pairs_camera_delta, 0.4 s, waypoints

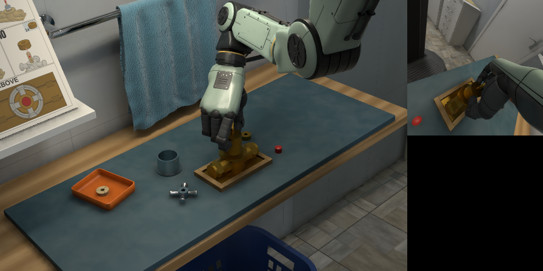R 58 15 1343, 6 84 53, -37 51 -77, 21, tips 22 27 128, 23 82 130, 8 53 89, -13 48 79. Camera 814, -6 -85 -53

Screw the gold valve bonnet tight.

position x=+1 y=+0 z=+1 rotation rx=+0.0 ry=+1.2 rz=+0.6 grip=-17 thumb thumb_x=+1 thumb_y=+17 thumb_z=-4 index index_x=+2 index_y=-14 index_z=-6 middle middle_x=+0 middle_y=+0 middle_z=-7 ring ring_x=+0 ring_y=+0 ring_z=-6
